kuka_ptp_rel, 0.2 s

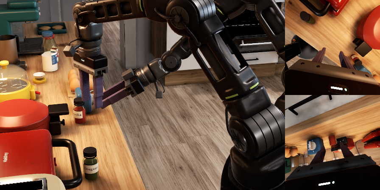R joints 5 35 16 113 -24 -16 -15, 654 6 964, 69 52 -50, -60 80 0, 58. L joints -31 36 -29 74 -3 76 -102, 580 158 1036, 0 0 -100, 95 -31 0, 54. Torso joints 550. Camera -235 1171 1595, 49 -78 -39, -85 -53 0

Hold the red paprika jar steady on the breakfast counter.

R: PTP_REL {A1 -2.15, A2 4.18, A3 -1.46, A4 -4.25, A5 0.97, A6 -0.05, A7 -0.74}
L: PTP_REL {A1 0.62, A2 0.05, A3 0.82, A4 -0.33, A5 -0.44, A6 0.19, A7 -3.53}
